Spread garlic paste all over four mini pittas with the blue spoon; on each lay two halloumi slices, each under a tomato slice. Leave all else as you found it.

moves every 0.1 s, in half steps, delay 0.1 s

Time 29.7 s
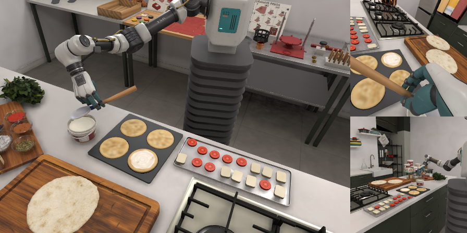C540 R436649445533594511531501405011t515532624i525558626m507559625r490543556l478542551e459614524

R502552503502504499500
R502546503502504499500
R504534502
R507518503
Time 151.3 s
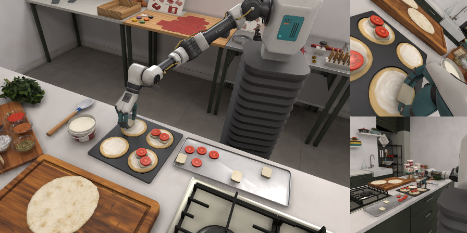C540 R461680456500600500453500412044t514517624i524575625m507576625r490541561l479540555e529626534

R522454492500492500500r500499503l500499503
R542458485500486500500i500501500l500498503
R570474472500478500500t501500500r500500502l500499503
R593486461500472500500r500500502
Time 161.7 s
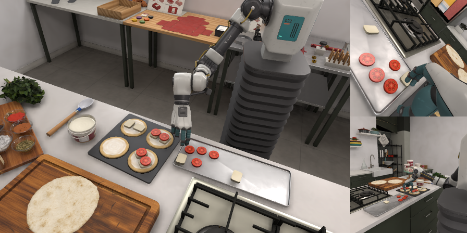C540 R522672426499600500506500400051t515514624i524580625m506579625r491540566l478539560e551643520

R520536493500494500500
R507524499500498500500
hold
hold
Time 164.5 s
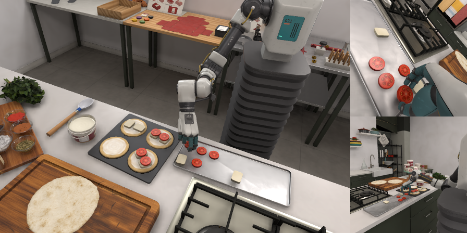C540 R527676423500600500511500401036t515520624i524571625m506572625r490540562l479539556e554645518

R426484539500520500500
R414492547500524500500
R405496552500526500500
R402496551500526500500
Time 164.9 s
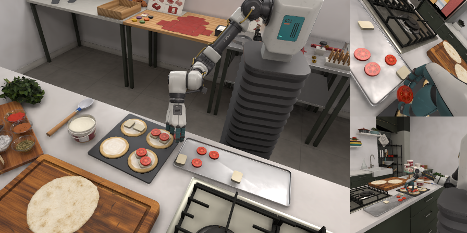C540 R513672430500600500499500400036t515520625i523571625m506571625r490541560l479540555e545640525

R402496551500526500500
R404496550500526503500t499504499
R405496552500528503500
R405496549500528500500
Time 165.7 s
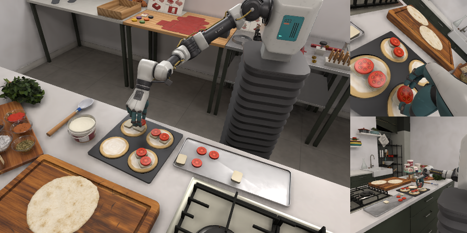C540 R473672450501600500462500407036t514520624i523570625m506571625r490541560l479540555e528626538

R457522523500512503500
R479528512501506502500
R494526505
R501514502
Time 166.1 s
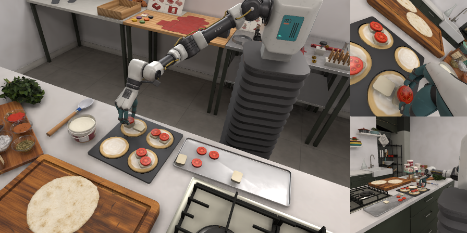C540 R462676455500600500453500412036t514520624i523570625m506571625r490541560l479540555e528625536

hold
hold
Rt501504500i500498500
Rt501503500m500499500
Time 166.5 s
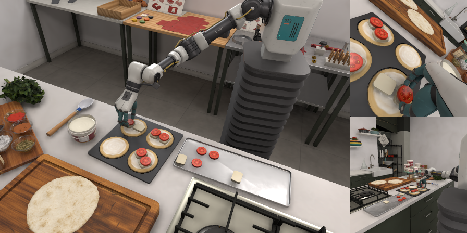C540 R461678455500600501453500412036t514520624i523570625m506571625r490541560l479540555e528625535

Rt500501500i500499500
R504494502t500499500i500501500m500501500
R504492502t500497500i500504500m500503500
R503490500t500495500i500506500m500506500
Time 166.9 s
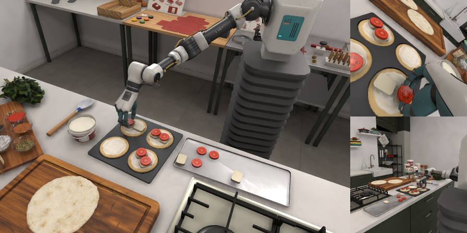C540 R461678456500600501453500412036t514520624i524570626m506572625r490541560l479540555e528625535

R507478499t500494500i500508500m500507500r500500502l500500502
R515464496t500496500r500499503
R537464487t501498500
R562472474r500499503l500500502
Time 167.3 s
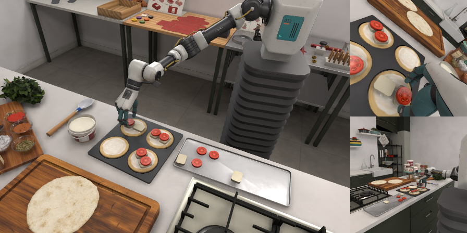C540 R462675455500600501453500412050t514514624i524579626m506579625r490541562l479540556e527625536

R588486465499498498500
R602492456499496498500
R608498454500496500500r500500501l500499501
R611498451500496500500
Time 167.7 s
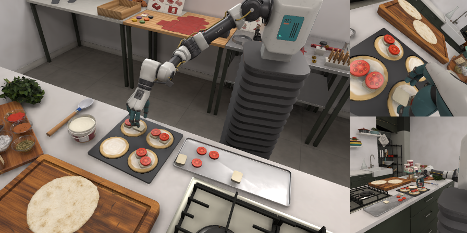C540 R478672449500600500454500411051t515514624i524580626m506580625r491540565l479540558e530629539

R609498452
R609496452500496500500l500500501
R608496454
R608496454500496500500
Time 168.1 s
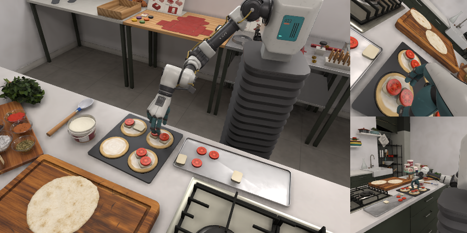C540 R500672439500600500456500410051t515513624i524580626m506580625r491540566l478539559e541640533

R608496454
R610498454500496500500
R609498452
R609498452500496500500
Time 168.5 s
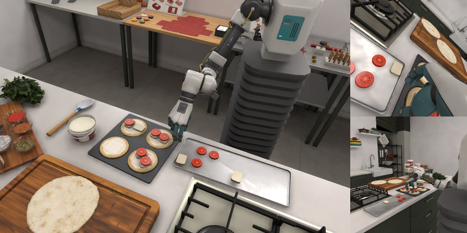C540 R521672430500600500458500409051t515513624i524580626m506580625r491540566l478539560e559649522

R608496454
R604500456500496500500
R588506462
R569518473
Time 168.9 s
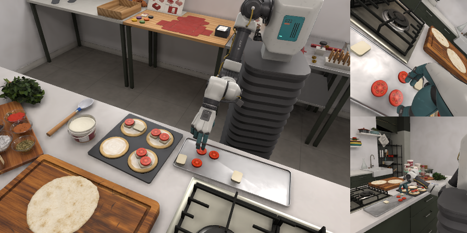C540 R543672420500600500460500408051t515513624i524580626m506580625r491540566l478539560e580652511

R541530484
R519536494
R506524500
hold
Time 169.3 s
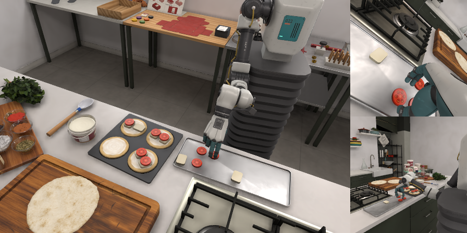C540 R553678416500600500460500408051t515513624i524580626m506580625r491540566l478539560e590653509

R503498500500498500500
hold
hold
R503514503
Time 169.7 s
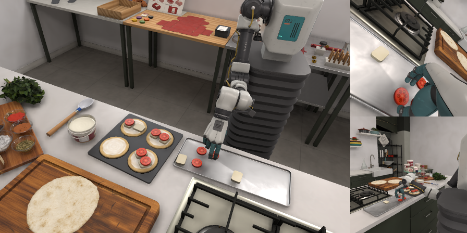C540 R553679416500600500461500408051t515513624i524580626m506580625r491540566l478539560e590653509

R503530503
R503526503
R501506502
hold
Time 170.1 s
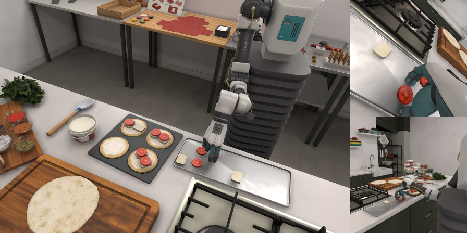C540 R553684416500600500461500408051t515513624i524579626m506580625r491540566l478539560e590653510

hold
Rt500505500i500495500m500495500
hold
Rt500505500i500495500
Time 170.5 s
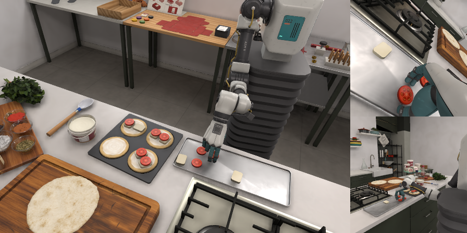C540 R553684416500600500461500408051t515514624i524580626m506580625r491540566l478539560e590653510

Rt500505500i500494500m500496500
Ri500494500m500496501
Rt500504500i500494500m500496501
Rt500500499i500497500m500501500
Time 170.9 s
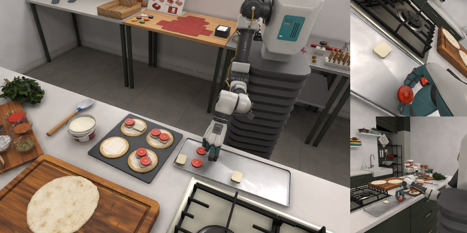C540 R553683416500600500461500408039t515519625i524572626m506573625r491540566l478539560e590653510

Rt500505499i500498499m500499499l501500499
R503488500m500499499r500501498l501500498
R503470500t500506499m500497499r500500497l501500497
R498450501i500498500
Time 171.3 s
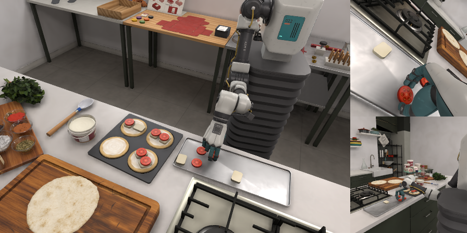C540 R553683416500600500461500408037t515519624i524571625m506573625r491540565l479539559e590653510

R490440506500502500500t501504500r499500497l500500498
R472448516i499497500l500501498
R445466525500502500500
R423484536500502500500
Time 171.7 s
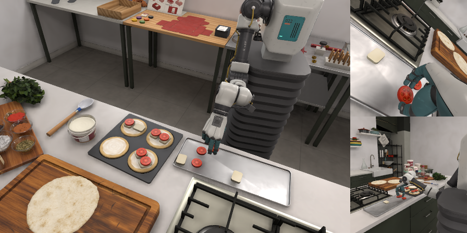C540 R550673417500600500460500408036t515520624i524570626m507572625r490540562l479540556e587652509

R407492542
R401496547500504500500
R401496547
R402496546500504500500
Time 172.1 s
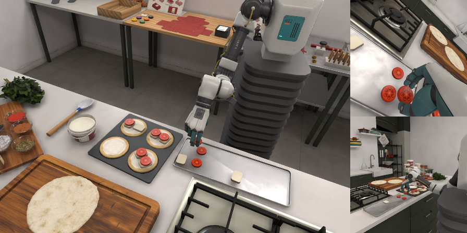C540 R532672425500600500459500409036t515520625i523570626m507571625r490540561l479540555e569651516

R401496544500504500500
R401496544500504500500
R400496545
R400496545498504501500
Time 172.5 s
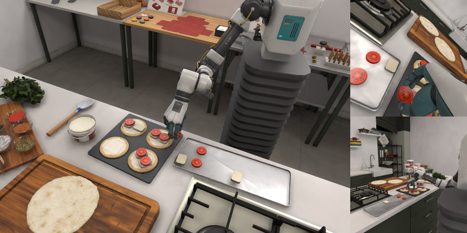C540 R511672433500600500457500410036t515520625i523570626m507571625r490540561l479540555e550645527

R400496545
R401496544500504500500
R400496545
R411502541500504500500
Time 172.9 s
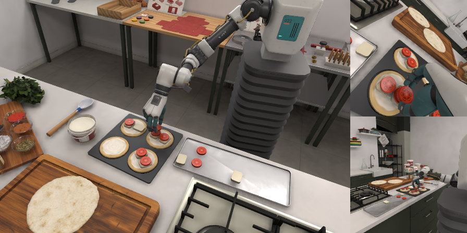C540 R490672442500600500455500411036t515520625i523570626m507571625r490540561l479540555e536635536

R428510535
R454520523
R476528512t499504499m500499500r500501499
R493526504
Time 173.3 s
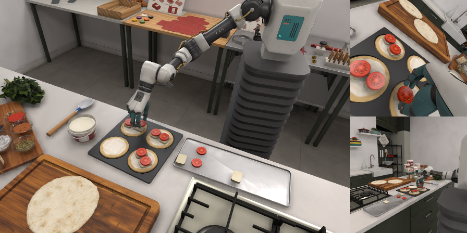C540 R475674449501600500453500412036t515520625i523570626m507571625r490540561l479540555e530629538

hold
R503500500500502503500
hold
hold
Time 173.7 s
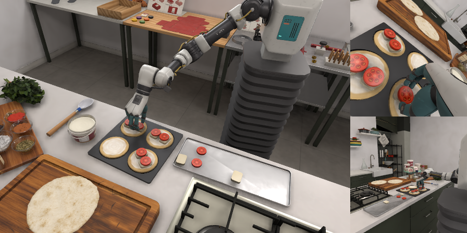C540 R473678450500600500453500412036t514520624i523570626m507572625r490541560l479540555e531630537

Rt501503500i500498500
R503494500t500501500i500499500m500499500
Rt500499500i500501500m500501500
R503490500t500497500i500504500m500504500
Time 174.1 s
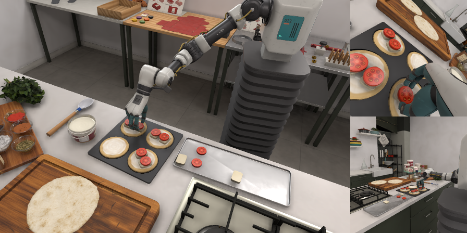C540 R473678450500600500452500412036t514520624i523570626m507572625r490541560l479540555e532630537

R503478500t500495500i500506500m500506500
R504462499t500493500i500510500m500508500r500500502l500500502
R513450497t500495500r500500503l500499503
R525448489500502500500r500501503l500498503
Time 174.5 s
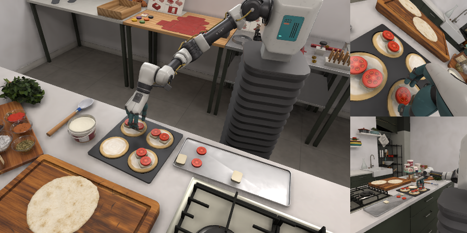C540 R473676450499600500452500412044t514516624i523575626m507576625r490541560l479540555e530629537

R547460478500504500500t501499500i500501500r500500502l500499503
R571478466500508500500t501500500r500500502
R590492455502510499500
R596496450502510499500r500500502
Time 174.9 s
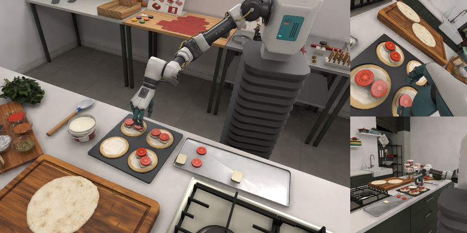C540 R482667446499600500450500413054t515513624i523581626m507581625r490541564l478539559e532630537

R598496449500510500500r500499501l501500500
R593498453500510500500
R576498462500508500500
R555498475
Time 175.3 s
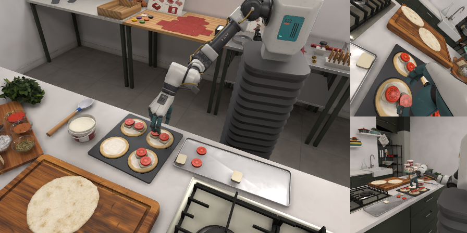C540 R501667436500600500444500417053t515513624i523581626m507581625r490540566l479539560e545641527

R527496488500502500500
R510496497
hold
hold
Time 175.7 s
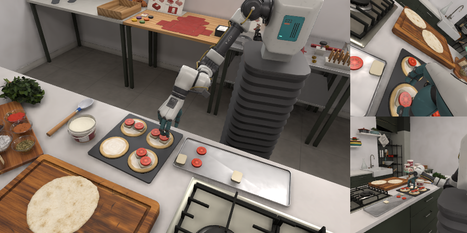C540 R508667432500600500442500419053t515513624i523581626m507581625r490540566l479539559e551644522

B499498503
B497492513
B494483528
B491474542
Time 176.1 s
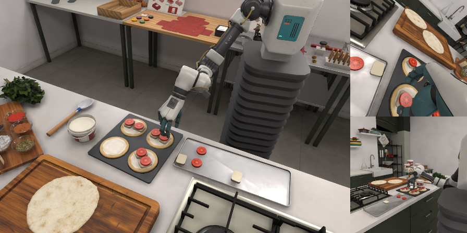C540 R509667431500600500443500418053t515513624i523581626m507581625r490540566l479539559e550644522

B488467552
B487463558
B487463559
B488465556
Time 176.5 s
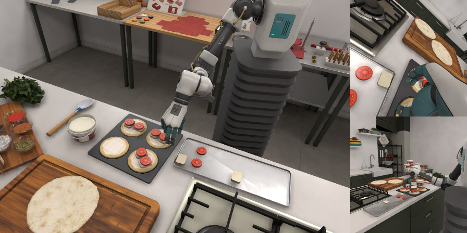C540 R512667420500600500455500411053t515513624i523581626m507581625r490540566l479539559e541644516

B489470548
B492477538
B495486524
hold
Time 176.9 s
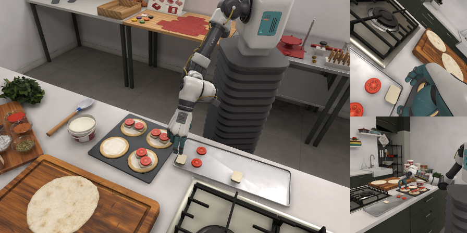C540 R518667410500600500468500405053t515513624i523581626m507581625r490540566l479539559e535645509

hold
hold
hold
hold
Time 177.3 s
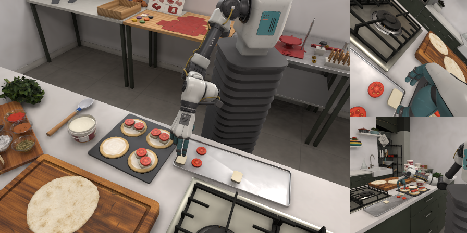C540 R521667409500600500469500405053t515513624i523581626m507581625r490540566l479539559e534645508

hold
hold
hold
hold
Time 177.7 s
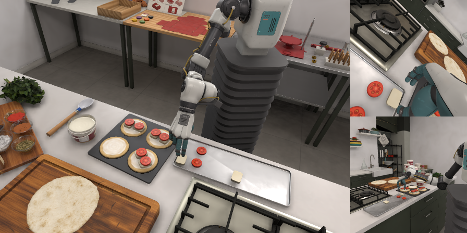C540 R519667409500600500469500405053t515513624i523581626m507581625r490540566l479539559e533644508

hold
R502506504
R500520504500498500500
R500536504
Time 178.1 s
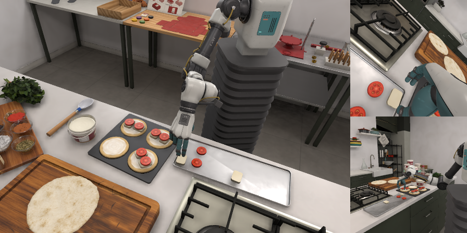C540 R520668409500600500469500405053t515513624i523581626m507581625r490540566l479539559e534645508

R502546504
R502544504
R503534501
R503516501
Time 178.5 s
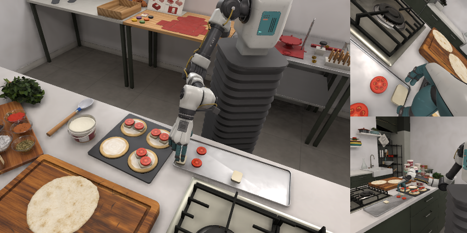C540 R519677409500600500470500405053t515513624i523581626m507581625r490540566l479539559e535646510

hold
R501496502
hold
hold
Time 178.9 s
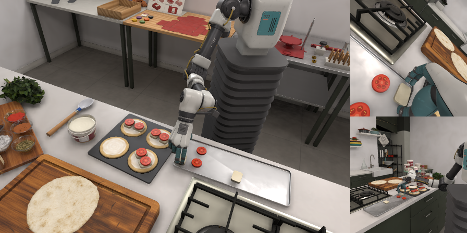C540 R520679409500600500470500405053t515513624i523581626m507581625r490540566l479539559e536647511

R505492513
R508490525
R510496535
R509504533
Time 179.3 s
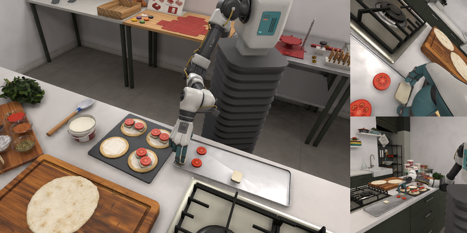C540 R520679411500600500470500405053t515513624i523581626m507581625r490540566l479539559e535647513

R507510523
R504510509
hold
hold
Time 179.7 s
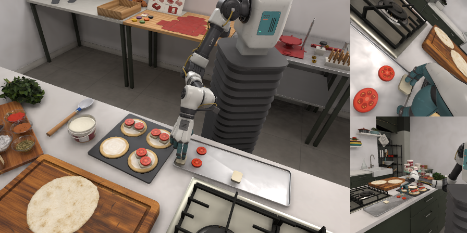C540 R521680416500600500470500405053t515513624i523581626m507581625r490540566l479539559e534649518

hold
R505498507
R507498512i500500499
R509498518
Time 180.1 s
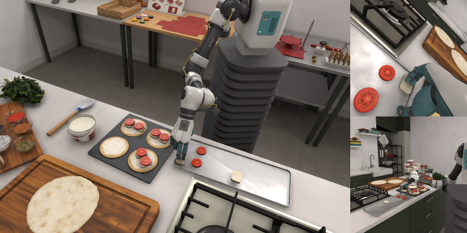C540 R521681416500600500470500405053t515513624i523581626m507581625r490540566l479539559e534649518

R511498517
R511498515
R510494513500498500500
R508486510
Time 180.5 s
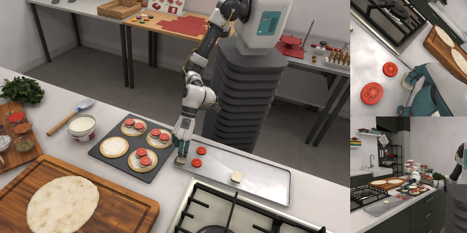C540 R523681419500600500470500405053t515513624i523581625m507581625r490540566l479539559e533650521

R504478505
R503480501
hold
hold
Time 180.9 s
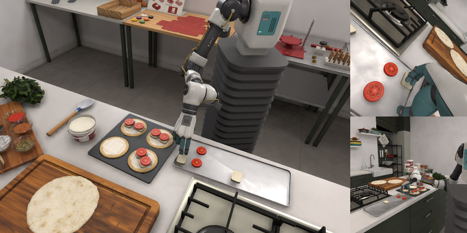C540 R523678420500600500471500404053t515513624i523581625m507581625r490540566l479539559e532649522

hold
hold
hold
R500496500
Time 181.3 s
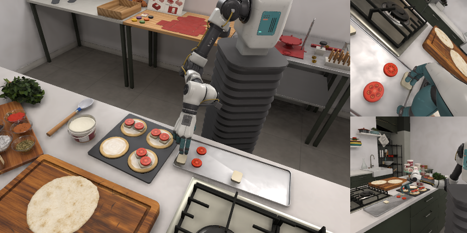C540 R524678420500600500471500404053t515513624i523581625m507581625r490540566l479539559e532649522

hold
hold
hold
R497498488
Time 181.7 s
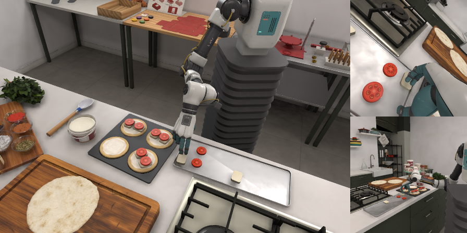C540 R523678420500600500471500404053t515513624i523581625m507581625r490540566l479539559e532649522

R494498474
R488498461
R485498454
R486500460
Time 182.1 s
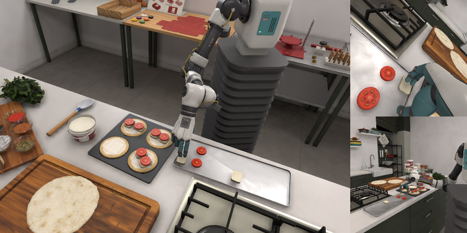C540 R522678416500600500471500404053t515513624i523581625m507581625r490540566l479539559e533648517

R492502475
R498502490
hold
hold
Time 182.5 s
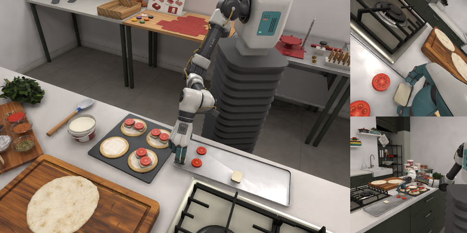C540 R519679410500600500471500404053t515513624i523581625m507581625r490540566l479539559e535647511

hold
hold
R501512502
R501526502
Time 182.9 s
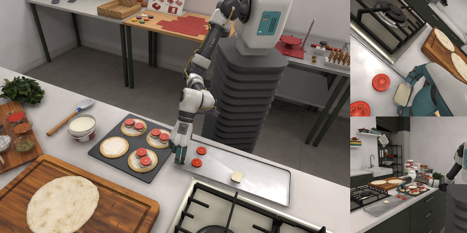C540 R520679410500600500471500404053t515513624i523581625m507581625r490540566l479539559e535647511

R502522504
R503506501
R503496501
hold
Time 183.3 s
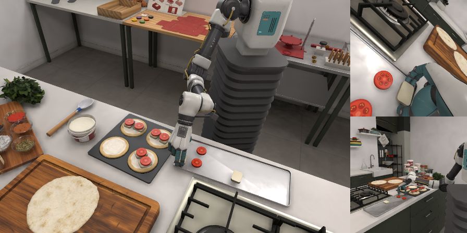C540 R519683410500600500471500404053t515513624i523581625m507581625r490540566l479539559e536648512

hold
hold
Rt500505500i500495500m500495500
hold
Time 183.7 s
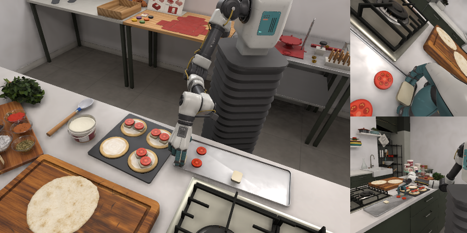C540 R519683410500600500471500404053t515513624i523581625m507581625r490540566l479539559e536648512

Rt500505500m500495500
Rt500499500i500496500m500495500
Rt500503500i500500501m500499500
Rt500505499r500501498l500500498
